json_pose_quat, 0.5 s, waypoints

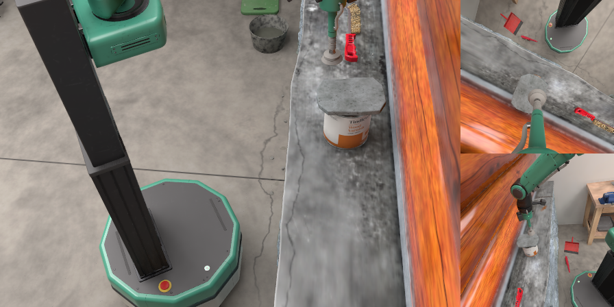R 427 -332 1216, 5 -9 -99, 0 100 -9, 40. Camera -48 -1002 1907, 20 60 -78, 92 -39 -7
{"arm": {"position": [0.427, -0.332, 1.216], "rotation": [0.025, 0.000, 0.999, -0.044], "gripper": 0.040}}

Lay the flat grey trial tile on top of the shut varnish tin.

{"done": true}
